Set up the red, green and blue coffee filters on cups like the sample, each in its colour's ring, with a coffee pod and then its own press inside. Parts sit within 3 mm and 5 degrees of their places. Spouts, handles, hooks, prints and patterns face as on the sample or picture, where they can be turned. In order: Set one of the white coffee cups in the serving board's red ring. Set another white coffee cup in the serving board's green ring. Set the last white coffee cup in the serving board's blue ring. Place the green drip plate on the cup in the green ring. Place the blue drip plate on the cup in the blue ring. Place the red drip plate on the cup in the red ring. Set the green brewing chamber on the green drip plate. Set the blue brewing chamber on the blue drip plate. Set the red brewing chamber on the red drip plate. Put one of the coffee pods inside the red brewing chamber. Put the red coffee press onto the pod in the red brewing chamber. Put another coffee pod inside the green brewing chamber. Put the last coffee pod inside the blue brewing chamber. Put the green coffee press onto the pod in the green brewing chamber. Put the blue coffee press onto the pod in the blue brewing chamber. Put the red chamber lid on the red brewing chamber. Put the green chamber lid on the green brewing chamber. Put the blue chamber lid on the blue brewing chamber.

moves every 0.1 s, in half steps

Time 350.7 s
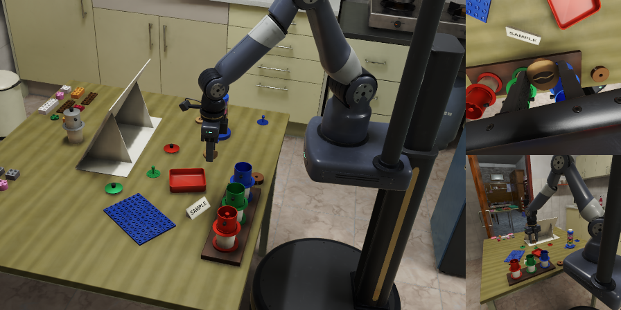C534 R497711555499600500509500600040e550591577

R572502419498512498500
R570506419498512500500
R567512424500514500500
R549518444500512500500
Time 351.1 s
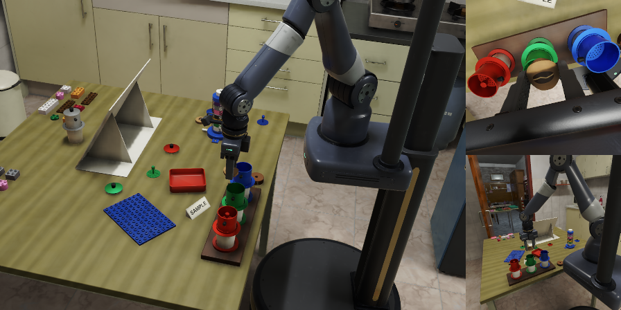C534 R512713538499600500519500598040e557590568

R532524466498506498500
R513516487498502498500
hold
R500498502
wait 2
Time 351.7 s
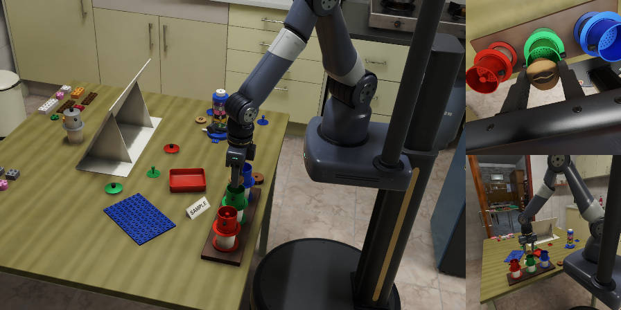C534 R515716535500600500521500598040e557591565

hold
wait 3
R501514504
R501526504
R500528502
